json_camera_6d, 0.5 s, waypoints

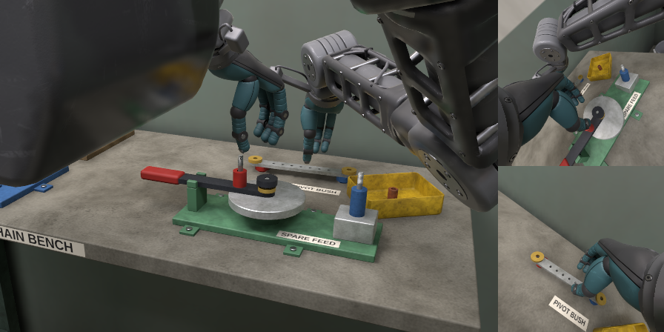R 110 -29 955, -10 90 43, 20 -40 89, 35, tips 15 22 124, 21 72 126, 4 72 125, -12 73 121. L 12 -39 752, -2 93 38, -72 25 -64, 38, tips 15 -21 124, 21 -73 125, 4 -75 125, -13 -75 121. Base. Camera 383, 1 -93 -38
{"right": {"position": [0.110, -0.029, 0.955], "rotation": [-0.975, -0.170, 0.141, 0.199, -0.403, 0.893], "gripper": 0.035, "thumb": [0.015, 0.022, 0.124], "index": [0.021, 0.072, 0.126], "middle": [0.004, 0.072, 0.125], "ring": [-0.012, 0.073, 0.121]}, "left": {"position": [0.012, -0.039, 0.752], "rotation": [0.690, 0.284, -0.665, -0.723, 0.249, -0.644], "gripper": 0.038, "thumb": [0.015, -0.021, 0.124], "index": [0.021, -0.073, 0.125], "middle": [0.004, -0.075, 0.125], "ring": [-0.013, -0.075, 0.121]}, "base": [0.000, 0.000, 0.000]}

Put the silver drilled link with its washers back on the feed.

{"right": {"position": [0.096, -0.025, 0.962], "rotation": [-0.975, -0.169, 0.142, 0.199, -0.403, 0.893], "gripper": 0.035, "thumb": [0.015, 0.021, 0.124], "index": [0.021, 0.072, 0.126], "middle": [0.004, 0.072, 0.126], "ring": [-0.012, 0.073, 0.121]}, "left": {"position": [-0.086, -0.055, 0.796], "rotation": [0.762, 0.253, -0.597, -0.648, 0.270, -0.713], "gripper": 0.040, "thumb": [0.015, -0.019, 0.124], "index": [0.021, -0.074, 0.125], "middle": [0.004, -0.074, 0.125], "ring": [-0.012, -0.075, 0.121]}, "base": [0.000, 0.000, 0.000]}
